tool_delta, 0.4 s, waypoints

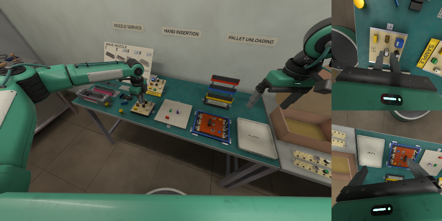R 357 294 291, 0 100 0, -100 0 1, 110. L -147 489 522, 0 100 0, 35 0 94, 18. Camera 565, 0 74 67, 100 0 0

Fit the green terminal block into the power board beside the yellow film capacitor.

R500499500 L344530502500500500514
